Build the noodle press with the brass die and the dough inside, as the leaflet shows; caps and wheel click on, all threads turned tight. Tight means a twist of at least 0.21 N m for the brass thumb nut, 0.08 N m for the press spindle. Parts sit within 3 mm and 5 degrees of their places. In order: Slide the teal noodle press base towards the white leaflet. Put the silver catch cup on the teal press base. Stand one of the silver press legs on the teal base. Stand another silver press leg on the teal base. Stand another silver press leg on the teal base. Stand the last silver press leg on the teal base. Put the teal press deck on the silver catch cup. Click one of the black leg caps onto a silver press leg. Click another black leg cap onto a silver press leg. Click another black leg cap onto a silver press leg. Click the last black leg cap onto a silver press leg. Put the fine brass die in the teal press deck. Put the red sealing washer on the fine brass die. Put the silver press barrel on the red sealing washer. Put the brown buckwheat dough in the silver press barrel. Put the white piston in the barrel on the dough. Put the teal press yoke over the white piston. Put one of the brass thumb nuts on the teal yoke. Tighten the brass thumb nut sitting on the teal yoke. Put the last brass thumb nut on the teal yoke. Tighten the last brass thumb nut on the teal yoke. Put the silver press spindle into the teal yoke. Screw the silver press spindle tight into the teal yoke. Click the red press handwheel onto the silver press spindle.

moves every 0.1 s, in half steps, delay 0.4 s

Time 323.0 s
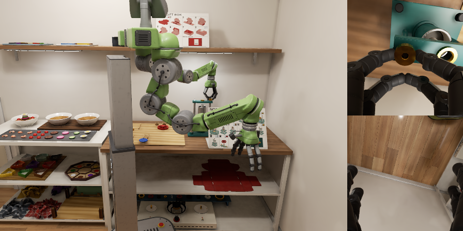C517 R584625492500600500468500595126t518426647i518574647m482574647r482426647e515589515 L577610725499600500400499509021t518518645i518481645m482495640r482505640e522556671

L506496478500620500500
L501496477500620502500e503512487
L497496478500620502500e501516487
L493496477500620500500
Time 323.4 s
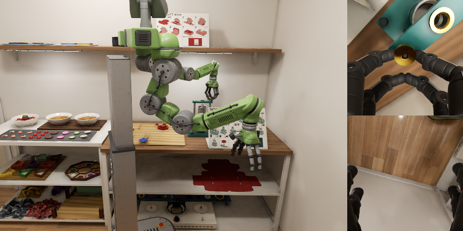C517 R584625492500600500468500595126t518426647i518574647m482574647r482426647e515589515 L581610723500600501443499582021t518518646i518481645m482495641r482505641e524554670

L488496480500620500500
L484496481500620502500
L482496483498620502500
L481496488498620502500
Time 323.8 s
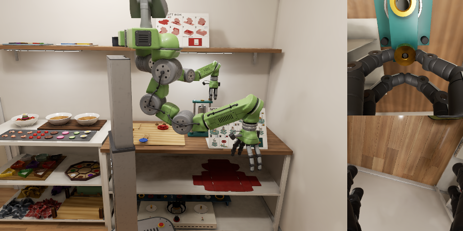C517 R584625492500600500468500595126t518426647i518574647m482574647r482426647e515589515 L582610720499600501515499599021t518518646i518481645m482495641r482505641e524557668

L478496493500620502500
L477496497500622500500
L478496501500620500500
L479494505500620502500
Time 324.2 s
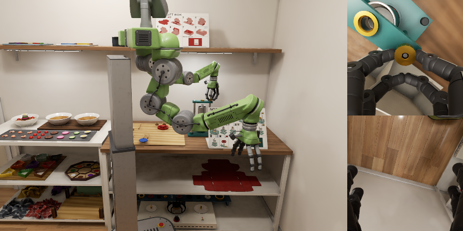C517 R584625492500600500468500595126t518426647i518574647m482574647r482426647e515589515 L580610716500600501585500553021t518518646i518481645m482495641r482505641e522560665

L481496508500620502500
L484496512500620502500
L486494513500612500500
L492494508500572500500
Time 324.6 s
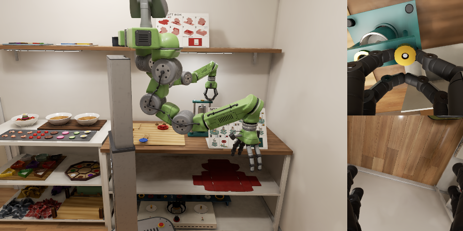C517 R584625492500600500468500595126t518426647i518574647m482574647r482426647e515589515 L575610716500600501591500460021t518518646i518481646m482495641r482505641e518559664

L497494503500528500500
hold
hold
L498492498t500481492i500527488m500515492r500485492
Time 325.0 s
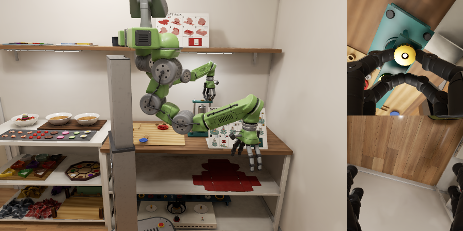C517 R584625492500600500468500595126t518426647i518574647m482574647r482426647e515589515 L573610719500600500533500406021t518518646i518481646m482495641r482505641e517555665

L497490497502492500500t500494498i500510497m500505498r500495498
L500488492502452500500t500501500i500499500m500499500r500501500
L503490485502410498500t500501500m500499500r500501500
L507494484502390498500t500501500i500498500m500499500r500501500
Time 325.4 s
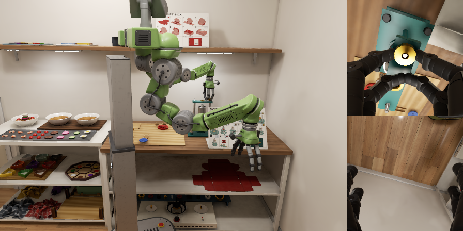C517 R584625492500600500468500595126t518426647i518574647m482574647r482426647e515589515 L573610719499600500529500404021t518518646i518481646m482495641r482505641e517555665

L509500486500386498500t500501500i500498500m500498500r500502500
L514500489500386500500t500505499i500494500m500492501r500508501
L515500493500384500500t501506499i500494500m500487503r500513503
L516500497500384500500t501505500i500496500m500486504r500514504
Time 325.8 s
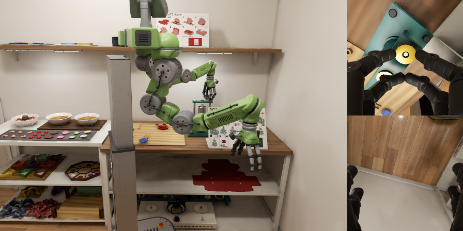C517 R584625492500600500468500595126t518426647i518574647m482574647r482426647e515589515 L574609717500600501573501432026t518521646i518479646m482493642r482507642e517558664

L515500501500384498500t500501500i500499500m500489503r500511503
L513498503502384498500t500499501m500493502r500507502
L511498506502386498500m500496501r500504501
L510498510502386500500m500497501
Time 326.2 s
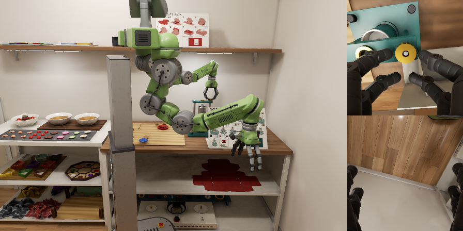C517 R584625492500600500468500595126t518426647i518574647m482574647r482426647e516589515 L577609716499600501600501497036t518526646i518474646m482484644r482516644e520559665

L507498513500386500500
L505498513500384498500r500501500
L501498516502386498500
L498496517502384500500
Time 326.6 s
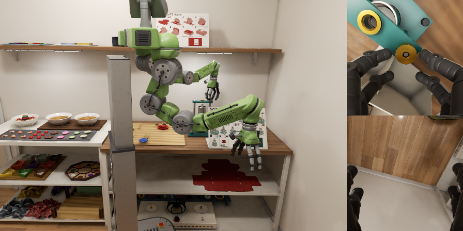C517 R584625492500600500468500595126t518426647i518574647m482574647r482426647e515589515 L580609717499600501562500579036t518526647i518474646m482475646r482525646e523559667

L493496514502384498500
L488496513502386498500
L484498512500386498500
L484496510500384500500
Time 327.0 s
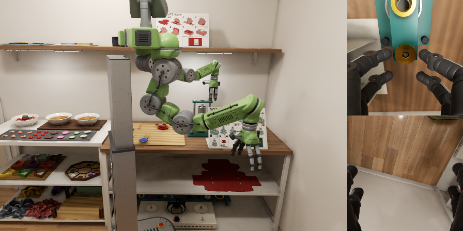C517 R584625492500600500468500595126t518426647i518574647m482574647r482426647e515589515 L582609720499600501494499600036t518526647i518474646m482474647r482525646e524556669

L481500506500384500500
L480496504502386500500
L479498498502386498500
L480498494500386498500
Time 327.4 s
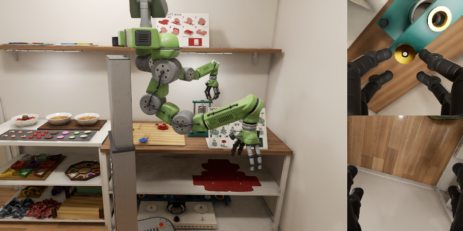C517 R584625492500600500468500595126t518426647i518574647m482574647r482426647e515589515 L580609724500600501422499563036t518526647i518474646m482474647r482526646e524554671

L480498492500386500500
L481500490500386500500
L484506485500392500500
L490504490500430500500
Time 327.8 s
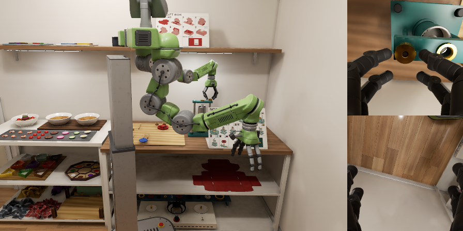C517 R584625492500600500468500595126t518426647i518574647m482574647r482426647e515589515 L576609724500600501403500474036t518526647i518474646m482474647r482526646e521560671

hold
L497498497500496500500
Lr500501501
Lt500497500i500502501m500503500r500499501
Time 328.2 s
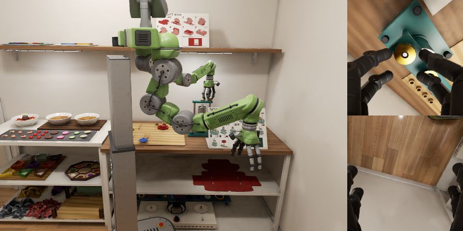C517 R584625492500600500468500595126t518426647i518574647m482574647r482426647e515589515 L573610723499600500443500418036t518526647i518474646m482474647r482525646e520564670

Lt500491500i500508501m500508500r500493501
Lt500489500i500511500m500511500r500489500
L498498498500502500500t500496499i500506499m500505499r500494499
L498498498502510500500t500490496i500515494m500514495r500485494
L503500503500548500500t500481490i500528486m500524487r500476487
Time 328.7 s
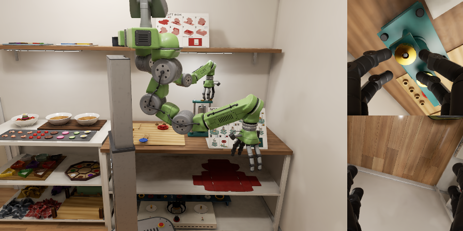C517 R584625492500600500468500595126t518426647i518574647m482574647r482426647e515589515 L573610723499600500445500417034t518524647i518475647m482475647r482524647e520564670

L508498507500588500500t500476488i500534482m500529484r500471484
L512496508500610500500m500520489r500481489
L513496505500614500500t500475489i500535483m500520490r500481490
L515496501500616500500
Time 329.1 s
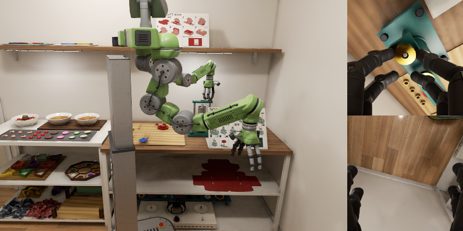C517 R584625492500600500468500595126t518426647i518574647m482574647r482426647e515589515 L573610723499600501439500420024t518519646i518479647m482488644r482512644e520564670

L516496497500616500500
L515496493500614500500
L514496489500614500500
L511496485500614500500
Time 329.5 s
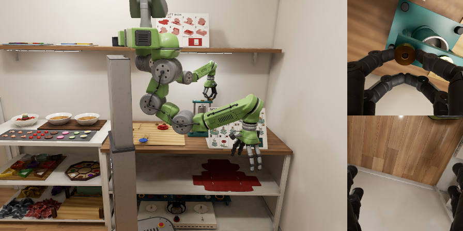C517 R584625492500600500468500595126t518426647i518574647m482574647r482426647e515589515 L576610725499600501401499486021t519518646i518480646m482495641r482505641e522558671

L509496484500614500500
L506498480500616502500
L502498479500616502500e504510489
L497498478500616502500e502518489
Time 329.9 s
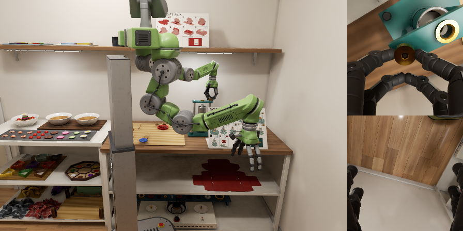C517 R584625492500600500468500595126t518426647i518574647m482574647r482426647e515589515 L580610724500600501423499564021t519518646i518481646m482495642r482505641e524554670

L495498479498614500500e498520490
L491496479498616500500e496518493
L486496481500616500500
L484498483500614502500
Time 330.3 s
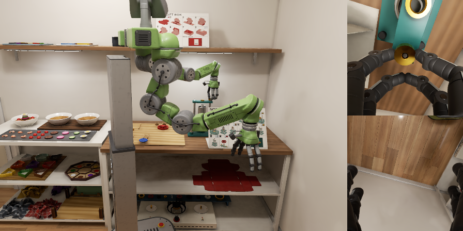C517 R584625492500600500468500595126t518426647i518574647m482574647r482426647e515589515 L582610721500600501495499600021t519518646i518481646m482495642r482505641e524557668

L481498486500614502500
L479496490498616502500
L478498494500614502500
L479498498500614500500
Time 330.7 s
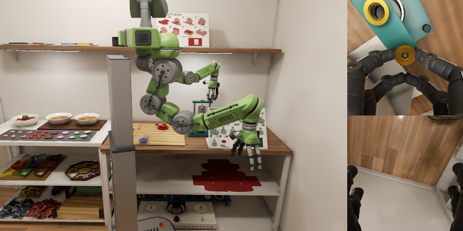C517 R584625492500600500468500595126t518426647i518574647m482574647r482426647e515589515 L581610717500600501563499578021t519518646i518481646m482495642r482505641e523561667

L478496501498616500500
L479498505498616502500
L481498508500614502500
L484498512500616500500
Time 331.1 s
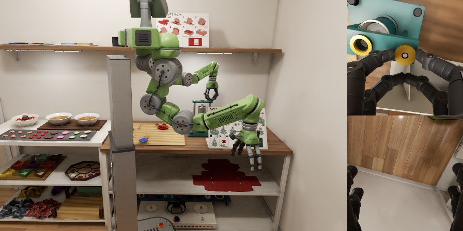C517 R584625492500600500468500595126t518426647i518574647m482574647r482426647e515589515 L577610716500600501600500496021t519518646i518481646m482495642r482505641e519563665

L488498513500608500500
Re502502500 L493496508500568500500e499474504
L497496503500526500500
hold
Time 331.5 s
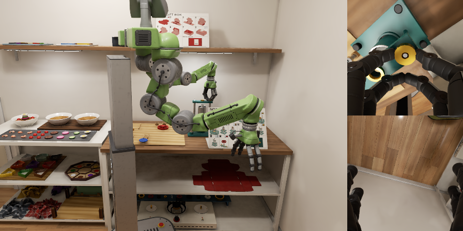C517 R584625492500600500468500595126t518426647i518574647m482574647r482426647e515589515 L574610717500600501564501423021t519518646i518481646m482495642r482505641e517560665

Lt499475488i501534482r500480489
Lt499481492i501527488m500515492r500485492
L498494498t500493498i500510497m500505498r500495498
L497492497502492500500t500501500i500499500m500499500r500501500
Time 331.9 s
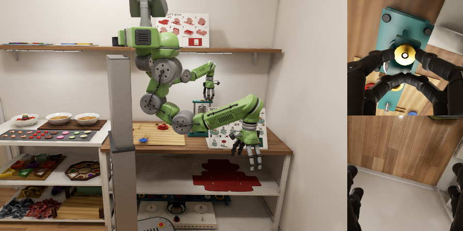C517 R584625492500600500468500595126t518426647i518574647m482574647r482426647e516589515 L573610719500600500528500404021t519518646i518481646m482495642r482505641e517556666

L500492492502452500500t501501500i500499500r500501500
L505492485500410500500t500501500i500499500m500499500r500502500
L507496484500388500500t500501500i500498500m500498500r500502500
L511498485500384500500t500505499i500495499m500492501r500508501
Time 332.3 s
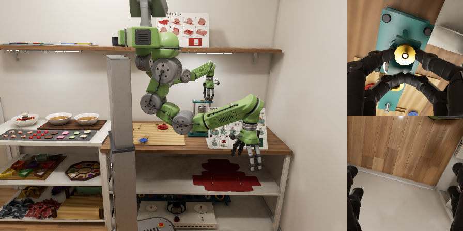C517 R584625492500600500468500595126t518426647i518574647m482574647r482426647e516589515 L573610719500600500529500404023t519519647i518480647m482494642r482506642e517556665

L514500489502384498500t500506500i500495500m500486503r500513503
L515500493502384498500i500497500m500486504r500514504
L516500497500384498500t500501500m500489503r500511503
L515496501500384500500m500493502r500507502
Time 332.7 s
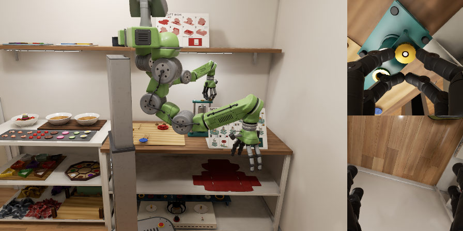C517 R584625492500600500468500595126t518426647i518574647m482574647r482426647e516589515 L574609716499600501580501440028t519522647i518478647m482492642r482508642e518559665

L513498505500384500500r500504501
L512498508502384500500
L510498510502382498500
L507496513502382498500m500499500r500501500
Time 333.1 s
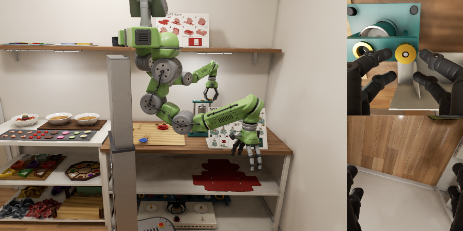C517 R584625492500600500468500595126t518426647i518574647m482574647r482426647e516589515 L577609716500600501600500509036t519527647i518474647m482478646r482521646e520561665

L503498514502382498500
L499498515502384500500
L495498515500384500500
L493496516500384498500
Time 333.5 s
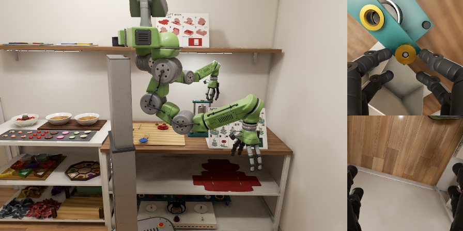C517 R584625492500600500468500595126t518426647i518574647m482574647r482426647e515589515 L581609718499600501551500586036t519526646i518474647m482475647r482525647e524558667

L489498515502382498500
L486498511502382498500
L483496508502382498500
L480498504500384500500
